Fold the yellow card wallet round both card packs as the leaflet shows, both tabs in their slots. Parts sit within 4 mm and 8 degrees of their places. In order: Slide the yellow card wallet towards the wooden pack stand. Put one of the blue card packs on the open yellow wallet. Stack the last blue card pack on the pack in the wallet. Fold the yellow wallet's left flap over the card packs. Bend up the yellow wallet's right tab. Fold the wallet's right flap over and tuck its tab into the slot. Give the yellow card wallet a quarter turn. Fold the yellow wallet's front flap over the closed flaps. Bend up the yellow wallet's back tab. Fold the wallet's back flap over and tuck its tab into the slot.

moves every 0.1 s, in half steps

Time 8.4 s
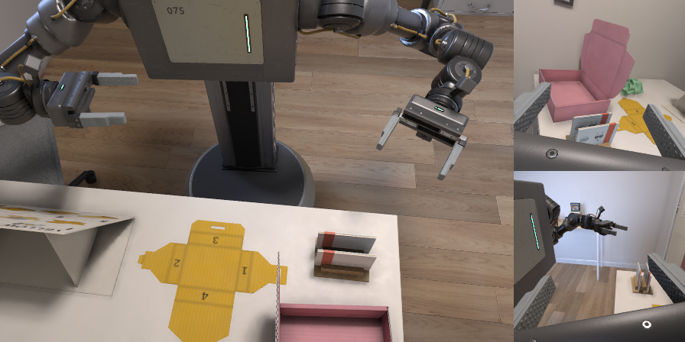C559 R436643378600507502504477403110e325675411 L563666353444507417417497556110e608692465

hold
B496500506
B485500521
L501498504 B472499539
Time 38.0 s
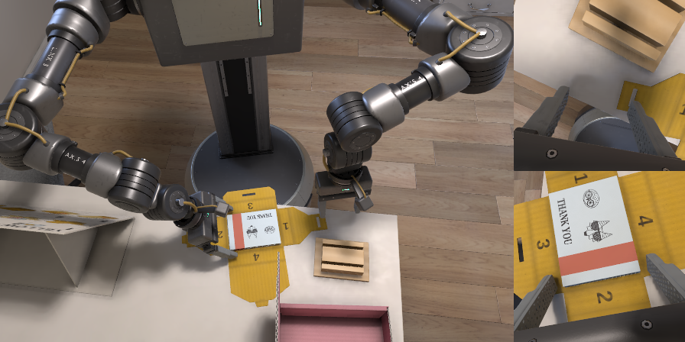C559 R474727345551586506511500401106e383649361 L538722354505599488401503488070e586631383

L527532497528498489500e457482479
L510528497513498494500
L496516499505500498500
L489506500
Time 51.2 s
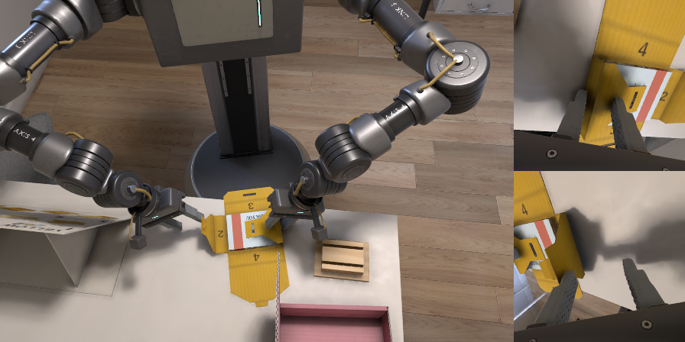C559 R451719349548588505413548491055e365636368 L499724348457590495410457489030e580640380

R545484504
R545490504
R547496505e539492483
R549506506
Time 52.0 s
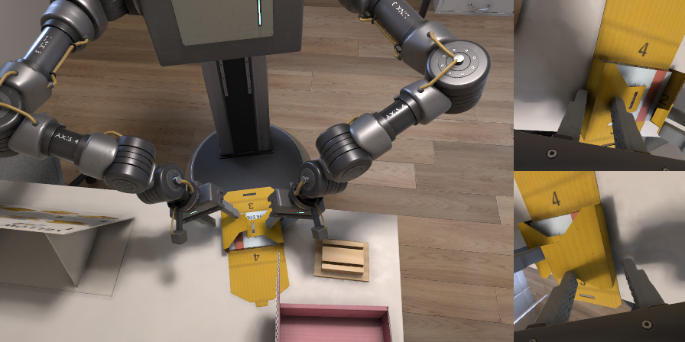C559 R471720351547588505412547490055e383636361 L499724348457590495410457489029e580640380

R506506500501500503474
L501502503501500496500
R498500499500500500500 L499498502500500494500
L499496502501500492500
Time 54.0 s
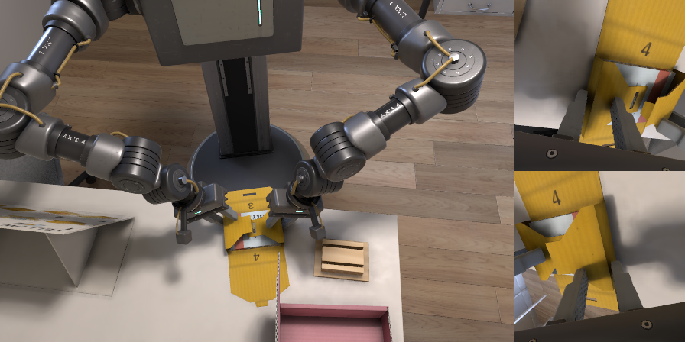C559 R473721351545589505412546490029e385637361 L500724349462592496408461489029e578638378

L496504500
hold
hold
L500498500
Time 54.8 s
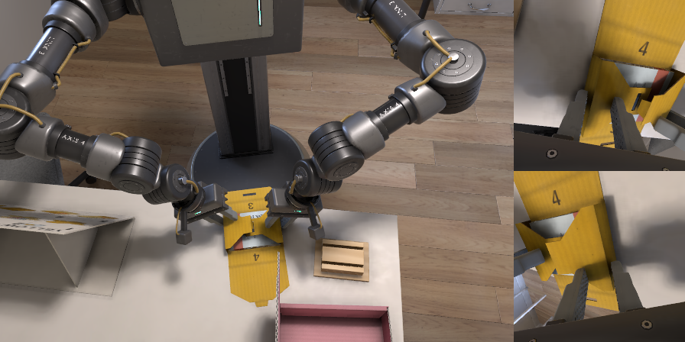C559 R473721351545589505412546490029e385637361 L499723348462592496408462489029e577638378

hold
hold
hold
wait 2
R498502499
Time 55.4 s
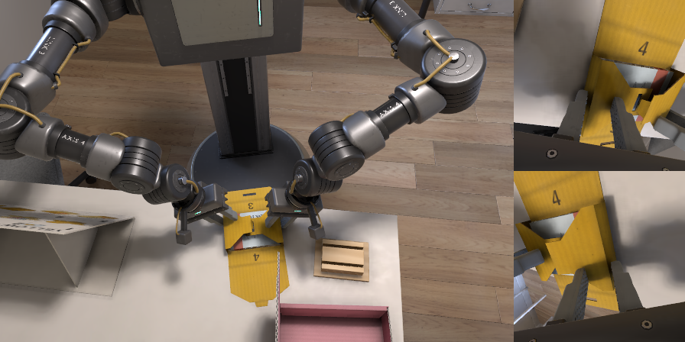C559 R473721351545589505412546490029e385637361 L499723348462592496408462489029e577638378

R498504499
R500508500
R502510501
R502510501
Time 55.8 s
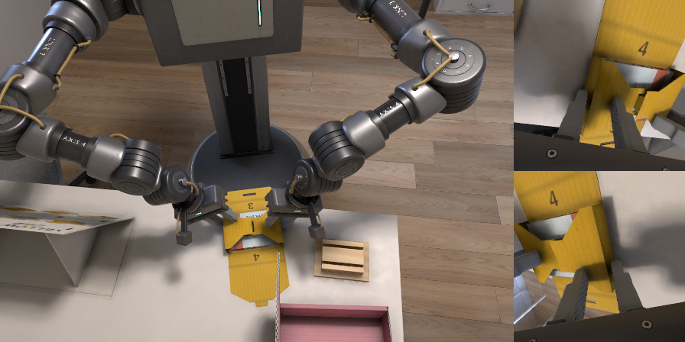C559 R472722351545589505412546490029e385638361 L499723348462592496408462489029e578638378

R500508500
hold
hold
R494490500 L506488500
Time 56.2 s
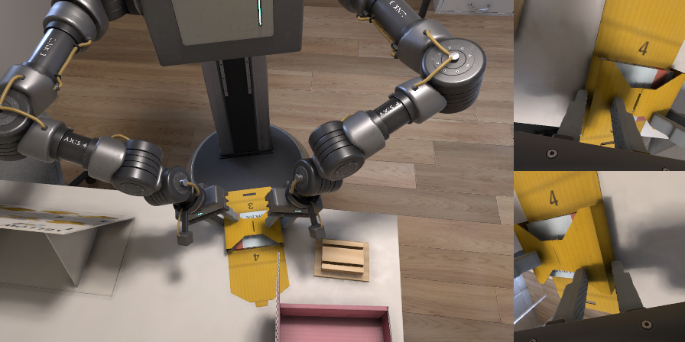C559 R473723351546589505412546490030e385638361 L499723349462592496408462489029e578638378

R492474499499500502535 L516476502500500500490
R500458500499496502500 L535474505
R506456500497488503500 L557482507
R511470500492470505500 L582504504500500496500
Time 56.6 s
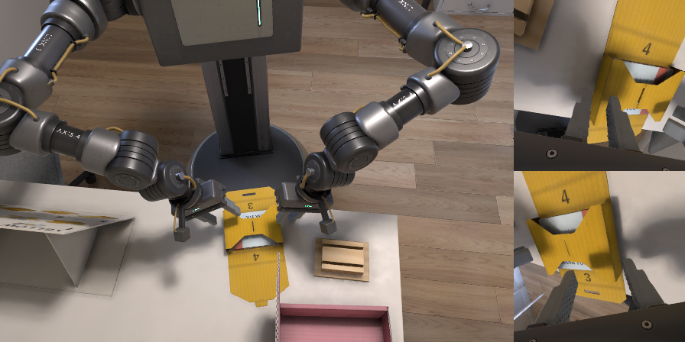C559 R472716351544589506412545486062e385633361 L506718349462592496408462489019e584635382

R513488499488452510500 L594528502500498494500
R514498497486444514500e566462491 L584534500502496494500e542508529
R517502496484442513500e571462493 L562526500501498496500e530502522
R519502496485442511500e574466496 L534512500
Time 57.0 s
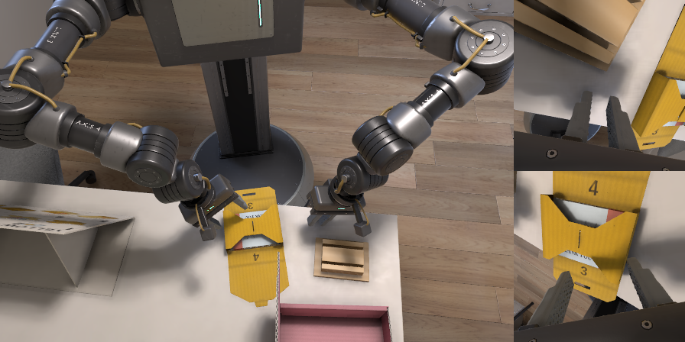C559 R476714350533594512421534449065e397625359 L524724349465594496407465487019e593636388

R519502496485442511500
R519502496484442513500
R519502495484444513500
R520502493485444511500
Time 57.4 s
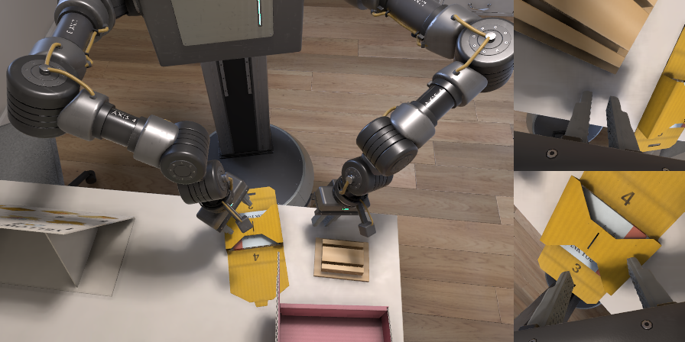C559 R479715350521597513444522420065e413619360 L525725349466594496407466487019e594636388

R520502493485442511500 L500500500
R519502495483442511500
R521502495483444511500
R520502493485446511500
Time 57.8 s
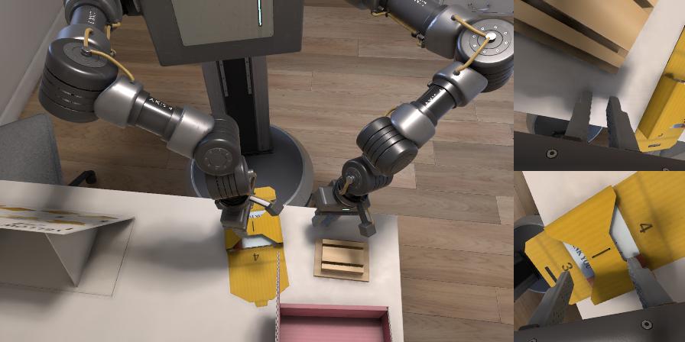C559 R484715348506600506487507401065e428614363 L525725349466594496407466487019e594636388

R518502492487450512500
R512500496491468507500
R504500500
hold
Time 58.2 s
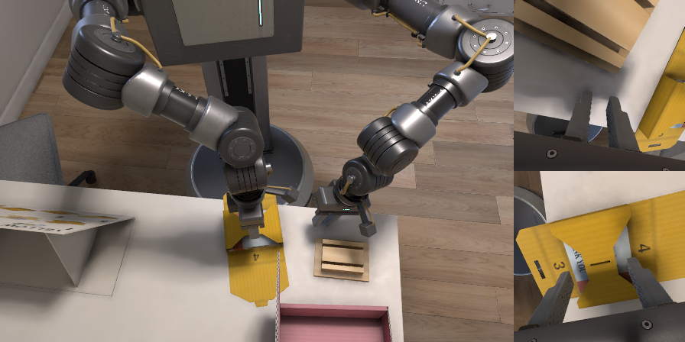C559 R487715347500600500512500401065e437612366 L525725349466594496407465487019e594636388

hold
R498516499
R497534501e494534489
R496540500500502500500e496542488
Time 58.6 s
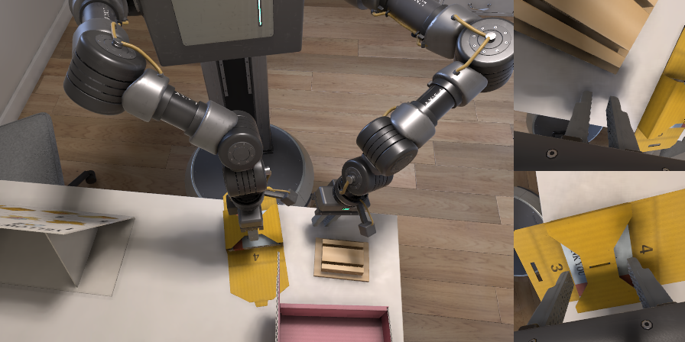C559 R487719347500600500511500401065e436615365 L525725349466594496407465487019e594636388

R496538499500502500473
R498522499
hold
hold
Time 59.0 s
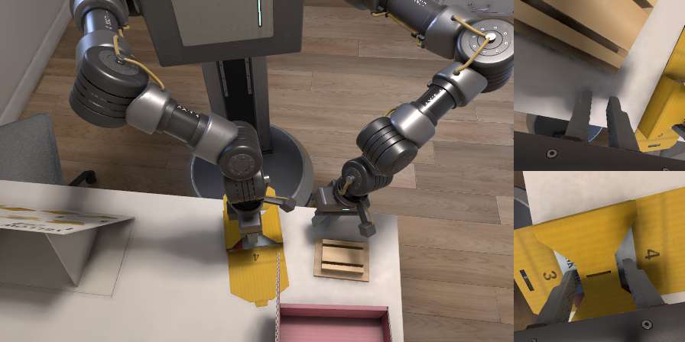C559 R486724347500600500510500401055e436620363 L525725349466594496407466487019e594636388

hold
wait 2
R499500502500500500495
hold
hold
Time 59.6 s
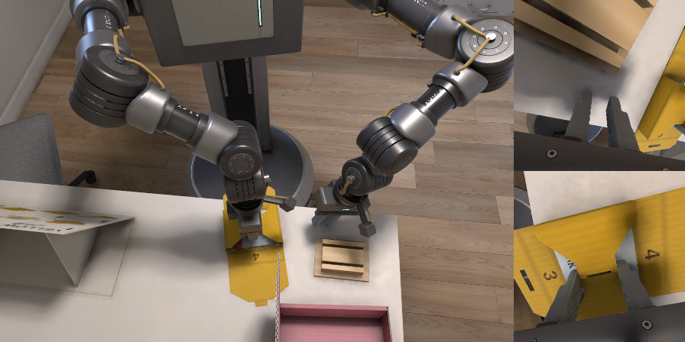C559 R486724347500600500510500401041e436620363 L525725349466594496407466487019e594636388

R500498500500504500500
R501490498500518500500
R501482496500536500500
R501482496500550500500
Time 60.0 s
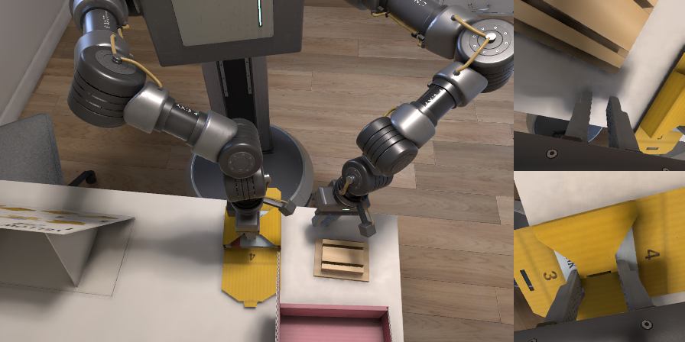C559 R486722346500600500492500400041e435620363 L525725349466594496407466487019e594636388

R499486497500558500500
R500488496500560500500
R500488496500560500500
R501490496500562500500
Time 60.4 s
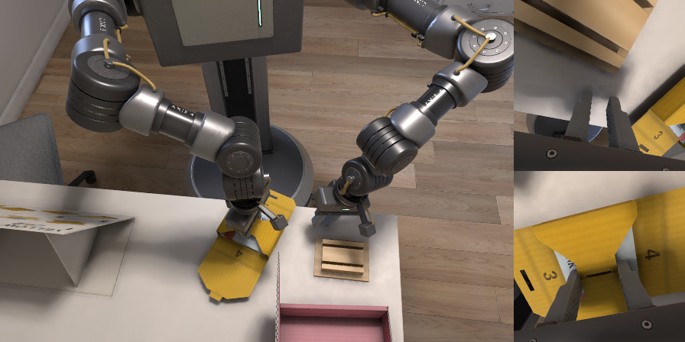C559 R486719346500600500448500414041e433621362 L525725349466594496407466487019e594636388

R501490496500562500500
R501492496500560500500
R501494496500560500500
R501494496500562500500
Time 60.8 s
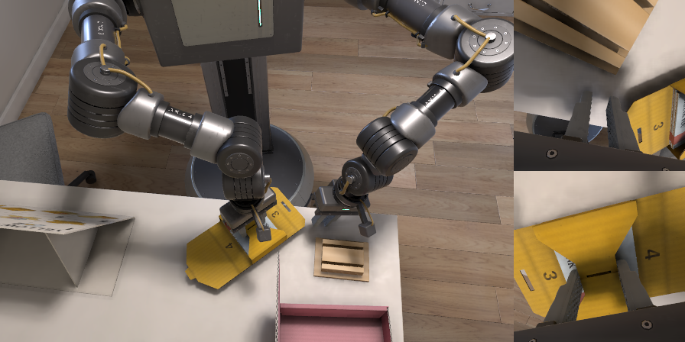C559 R487718345501600500415501447041e432624362 L525725349466594496407466487019e594636388

R500494496500562500500
R500494496499558502500
R501494496499552502500
R503496499500530500500
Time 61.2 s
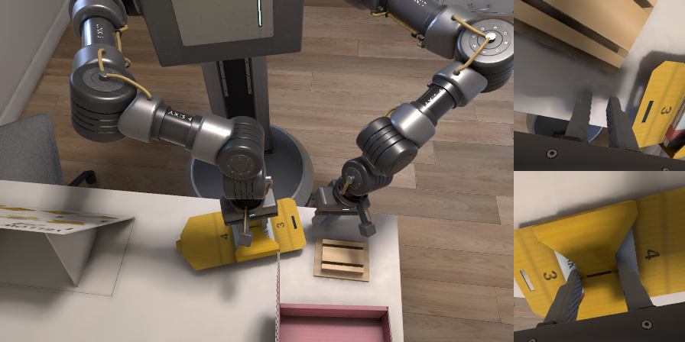C559 R487717344500600500401500484041e432626361 L525725349466594496407466487019e594636388

R500498500500510500500
hold
hold
L485500499
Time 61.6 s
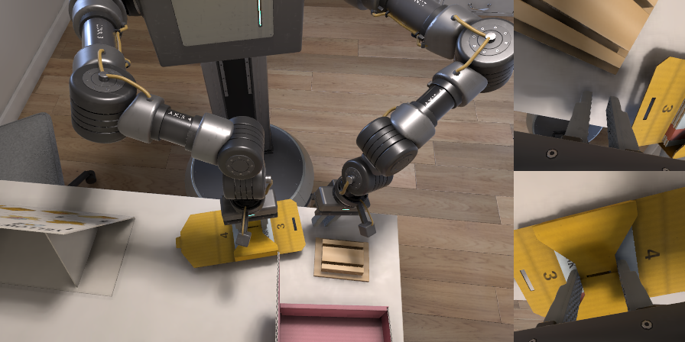C559 R487717344500600500401500486041e432627361 L525725349466594496407466487019e594636388

L469498497
L464498495498498499500
R497502501 L467500496
R499510502 L479500498500500500500
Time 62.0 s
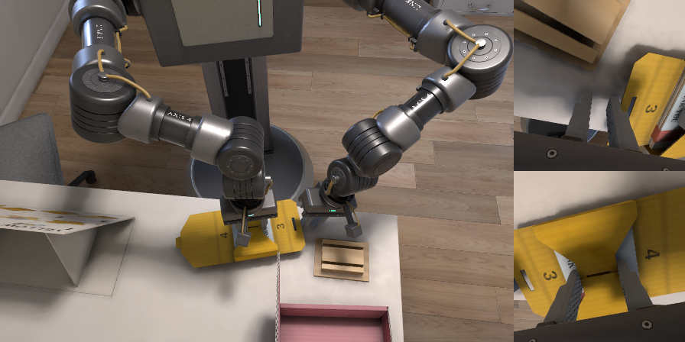C559 R487717344500600500401500486041e432627361 L518725348466594495407466486019e590636385

R500518500 L492500499499500502500
R502522501 L496498500499500504500
R502522501 L494498500500500504500
R500522500 L490496498500500506500
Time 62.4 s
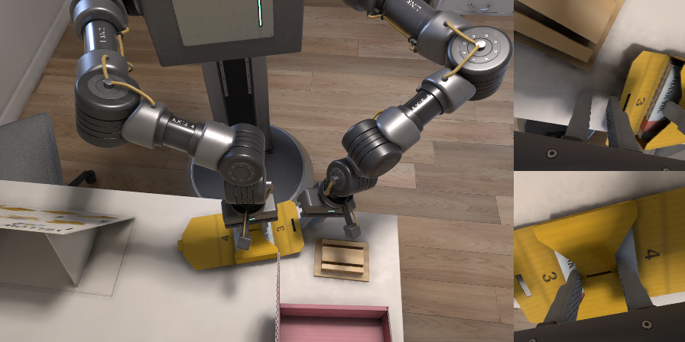C559 R487722344500600500401500486041e432630361 L517724348464593495408464486018e589637385

R500522500 L484492498498500510500
R500514500 L475484497497500518500
L473478498496500522500
L499488508498500506500
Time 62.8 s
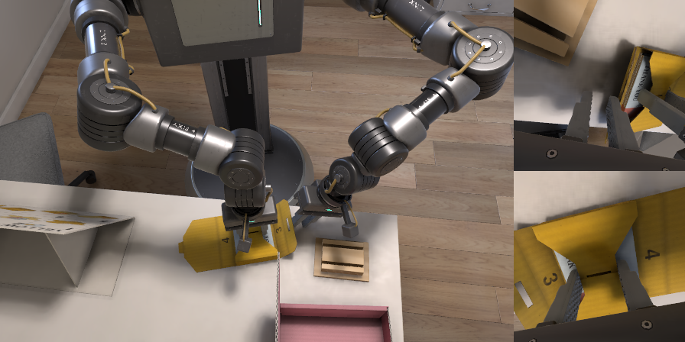C559 R487724344500600500401500485041e432632361 L512721348453588493413453487019e592639387

R502500501500502500514 L529502520501500485500
L532510527504500478500
L524512533504500478500
L512514537504502478500
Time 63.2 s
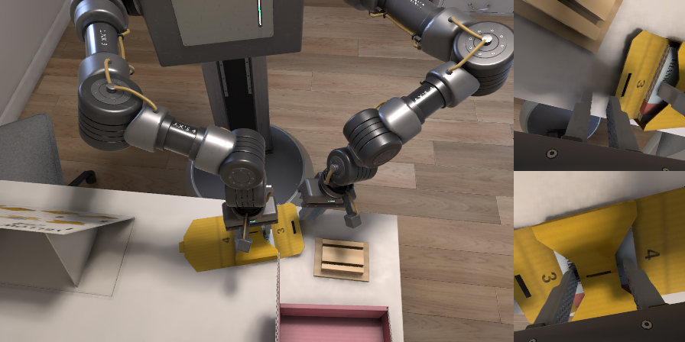C559 R487724344500600500401500486055e433632361 L518723354467594495407467486019e592636386

L503514537503500480500e470486482
L499514536503500482500e470486482
R497496501 L499512532502500484500
R499478502 L498508521
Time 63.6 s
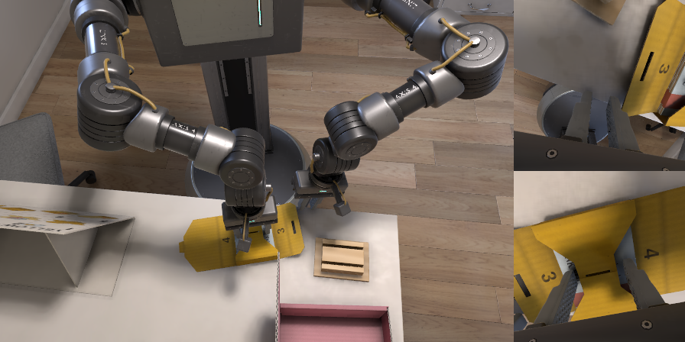C559 R487724344500600500401500486055e433632361 L518726361479598497403479486019e586634383

R497460501501500498500e491468501
R486460510501500492500e457466494
R471474519502500484500e420486486
R456492530505500476500
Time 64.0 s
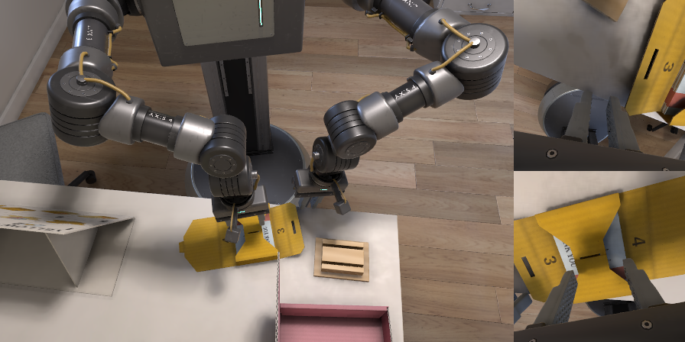C559 R484717346506600500401506486055e424627359 L519726362479598497403479486019e586634383

R445506537505500470500
R442512540506500468500
R449512538505500470500
R463516531502500477500
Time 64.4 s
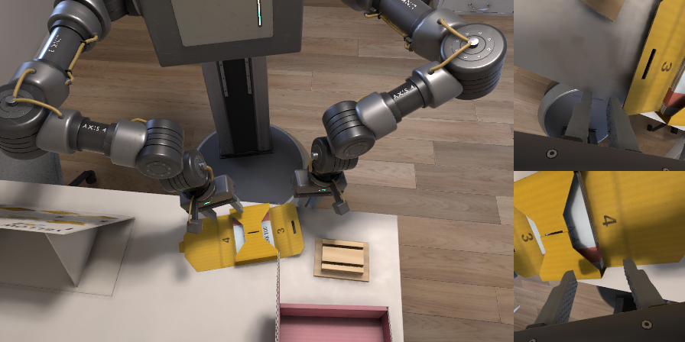C559 R471719355530595504406530487055e395634359 L518726361479598497403479486019e586634383

R476522519503500486500
R491526507
R497526501
R500518500
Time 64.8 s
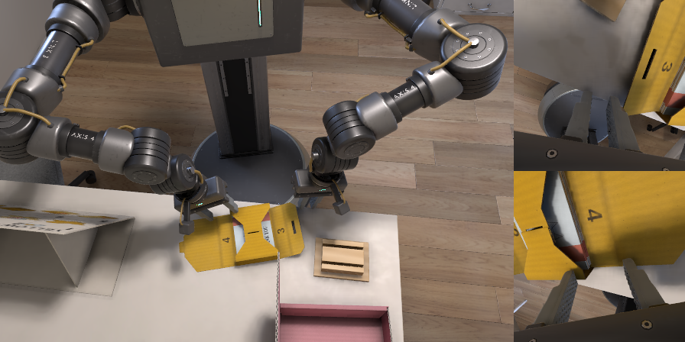C559 R469723356534594505407535487056e387639360 L518726362479598497403479486019e586634383

hold
hold
R500508500499500502500
hold
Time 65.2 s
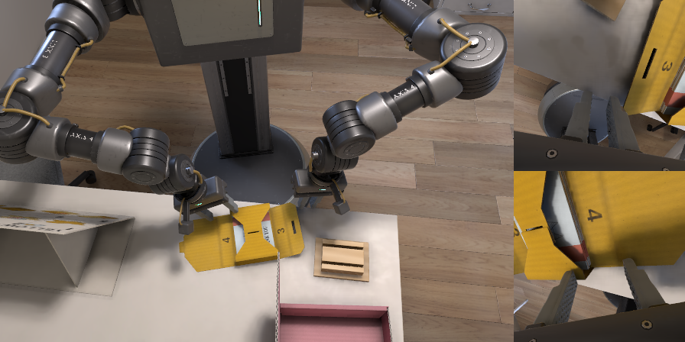C559 R469723356535593505407536487056e387640360 L518726362479598497403479486019e586634383

hold
L484494496498500512500
L468488494497500525500
L460476493497500531500
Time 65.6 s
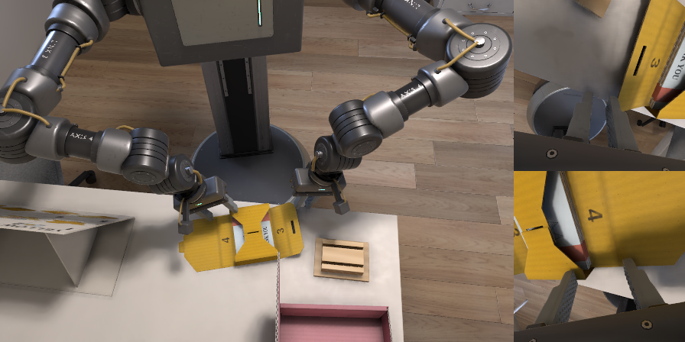C559 R469723356535594504407535487055e386640360 L515724361469595495406468486017e589636384

L450464491495502530500
R502510501 L446466490497502514500
L452474490501500498500
L458482492502500490500
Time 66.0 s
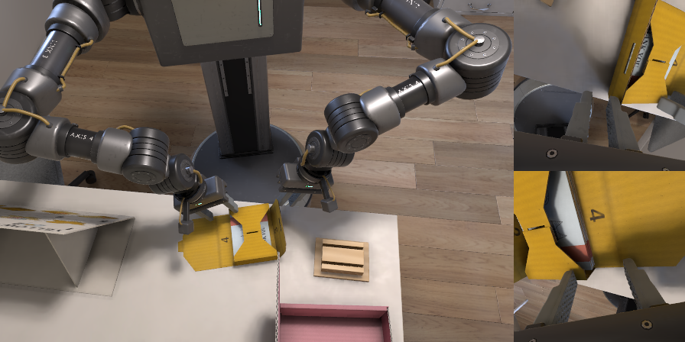C559 R469723356535593505407536487056e386640360 L504718359462592494409462487019e588635384

L465494495502500490500
L470502495
L474508494501500498500
L478512496500500504500
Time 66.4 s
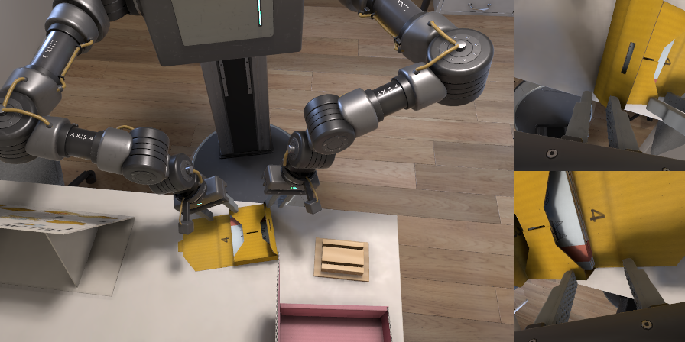C559 R469723356535593504407536487056e386640360 L498718359466594495407465487018e579633379

L482518495498500510500e502518501
L486518497499500515500
L488518498498500516500
L493516497
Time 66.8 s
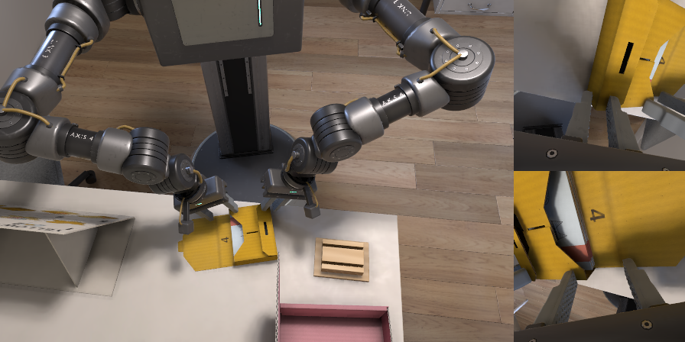C559 R469723356535593504407536487055e386640360 L496721358456590494411456488019e582639380

R496506499501500503514 L496516499499500504500
R484492496
R468476488498500506500
R439476468490502515500
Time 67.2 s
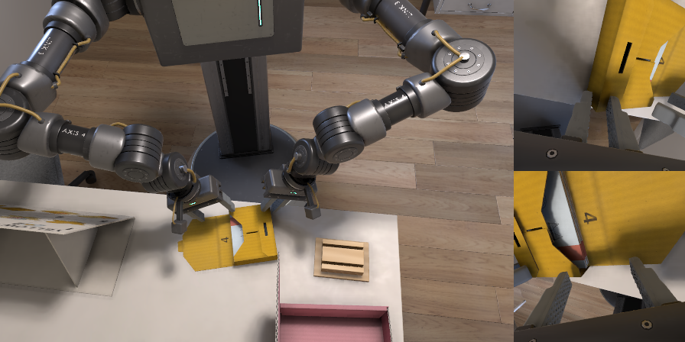C559 R466721355534594504407534487070e384638361 L495722358455589493412454488019e583640381

R414492450483502528500e490452505
R397500439479502533500
R394502436478504534500
R407502445480504529500
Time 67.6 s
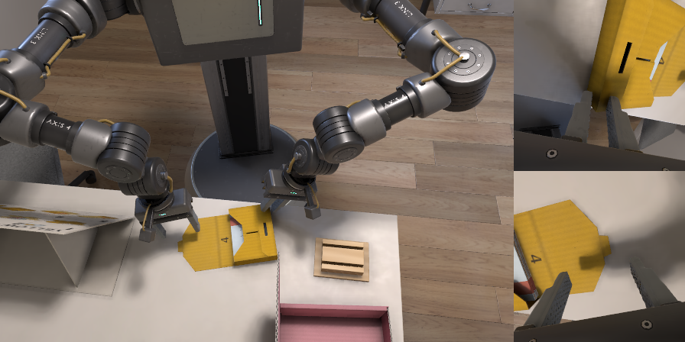C559 R445720344513599490402511486070e381629362 L495722358455589493412454488019e583640381

R432500459485502522500
R462500477
R486502491
R497502497499500502500
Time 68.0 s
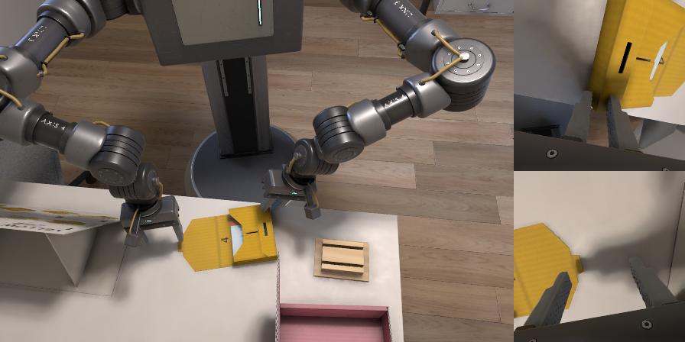C559 R436720338503599483401501486070e380628363 L495722358455589493412454488019e583640381

hold
R506500500
R528504500506500500500
R555506502515502501500
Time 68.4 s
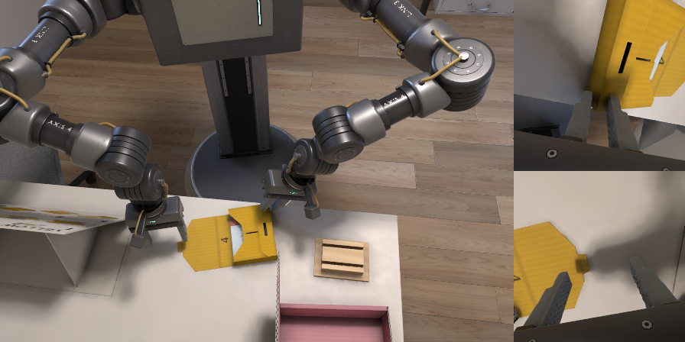C559 R440720338502599486401500486070e383628362 L495722358455589493412454488019e583640381

R576510503520502503500
R582512504522500504500e594508483
R569516505516500502500e583508489
R548520503508500501500
